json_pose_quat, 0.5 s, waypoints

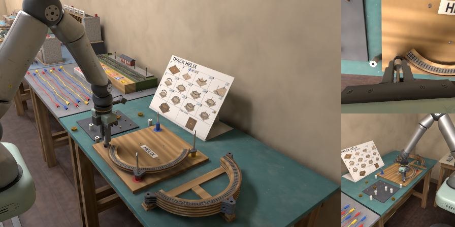R 450 98 55, 0 0 -100, 17 -99 0, 17. Base. Camera 37 -886 691, 53 72 -45, 81 -59 3
{"arm": {"position": [0.450, 0.098, 0.055], "rotation": [0.000, 0.996, 0.085, 0.000], "gripper": 0.017}, "base": [0.000, 0.000, 0.000]}

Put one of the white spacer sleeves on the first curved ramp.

{"arm": {"position": [0.449, 0.098, 0.055], "rotation": [0.000, 0.996, 0.090, 0.000], "gripper": 0.036}}
